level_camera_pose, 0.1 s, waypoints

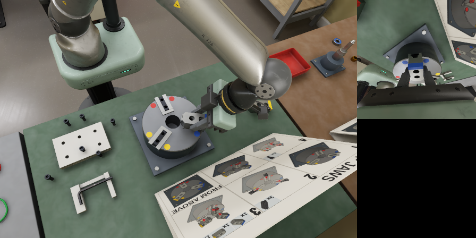R 92 505 247, -46 89 4, -7 0 -100, 32. Base. Camera 618, 8 89 44, 100 -9 0
R523626312454589504493500400032 B500500500

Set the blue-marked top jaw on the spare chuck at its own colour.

R523626312454589503493500400000
